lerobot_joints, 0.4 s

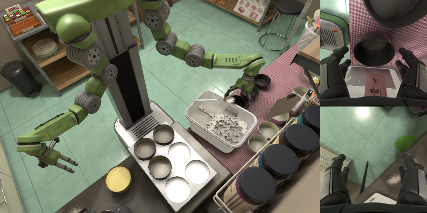R joints 70 -17 71 59 120 149 13, 217 -576 97, 0 0 -100, 81 59 0, 126, tips 18 -74 147, 18 74 147, -18 74 147, -18 -74 147. L joints 32 15 43 43 148 134 -63, 534 391 53, 7 -30 -95, 97 24 -1, 117, tips 18 67 147, 18 -67 146, -18 -67 147, -18 67 146. Torso joints 633. Base. Camera 838 -344 1032, -48 31 -82, 63 77 -8
{"right_j1.pos": 70.4, "right_j2.pos": -17.4, "right_j3.pos": 71.3, "right_j4.pos": 59.1, "right_j5.pos": 119.6, "right_j6.pos": 148.6, "right_j7.pos": 12.7, "right_grip.pos": 100, "right_thumb_x.pos": 18.4, "right_thumb_y.pos": -73.9, "right_thumb_z.pos": 146.7, "right_index_x.pos": 18.4, "right_index_y.pos": 73.7, "right_index_z.pos": 146.7, "right_middle_x.pos": -18.4, "right_middle_y.pos": 73.7, "right_middle_z.pos": 146.7, "right_ring_x.pos": -18.4, "right_ring_y.pos": -73.7, "right_ring_z.pos": 146.7, "left_j1.pos": 31.7, "left_j2.pos": 14.8, "left_j3.pos": 43.2, "left_j4.pos": 42.6, "left_j5.pos": 147.8, "left_j6.pos": 134.2, "left_j7.pos": -63.4, "left_grip.pos": 93, "left_thumb_x.pos": 18.2, "left_thumb_y.pos": 66.7, "left_thumb_z.pos": 146.7, "left_index_x.pos": 18.4, "left_index_y.pos": -66.6, "left_index_z.pos": 146.4, "left_middle_x.pos": -18.4, "left_middle_y.pos": -66.6, "left_middle_z.pos": 146.7, "left_ring_x.pos": -18.4, "left_ring_y.pos": 66.8, "left_ring_z.pos": 146.4, "t1.pos": 632.5, "forward.pos": 0.0, "left.pos": 0.0, "turn_left.pos": 0.0}

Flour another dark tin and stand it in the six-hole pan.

{"right_j1.pos": 70.4, "right_j2.pos": -17.4, "right_j3.pos": 71.2, "right_j4.pos": 59.1, "right_j5.pos": 119.6, "right_j6.pos": 148.6, "right_j7.pos": 12.7, "right_grip.pos": 100, "right_thumb_x.pos": 18.4, "right_thumb_y.pos": -73.8, "right_thumb_z.pos": 146.7, "right_index_x.pos": 18.4, "right_index_y.pos": 73.6, "right_index_z.pos": 146.7, "right_middle_x.pos": -18.4, "right_middle_y.pos": 73.6, "right_middle_z.pos": 146.7, "right_ring_x.pos": -18.4, "right_ring_y.pos": -73.6, "right_ring_z.pos": 146.7, "left_j1.pos": 31.7, "left_j2.pos": 15.1, "left_j3.pos": 40.8, "left_j4.pos": 43.1, "left_j5.pos": 149.8, "left_j6.pos": 130.9, "left_j7.pos": -61.8, "left_grip.pos": 71, "left_thumb_x.pos": 18.2, "left_thumb_y.pos": 53.8, "left_thumb_z.pos": 146.7, "left_index_x.pos": 18.4, "left_index_y.pos": -51.2, "left_index_z.pos": 146.5, "left_middle_x.pos": -18.4, "left_middle_y.pos": -51.2, "left_middle_z.pos": 146.8, "left_ring_x.pos": -18.4, "left_ring_y.pos": 51.3, "left_ring_z.pos": 146.5, "t1.pos": 632.5, "forward.pos": 0.0, "left.pos": 0.1, "turn_left.pos": 0.0}
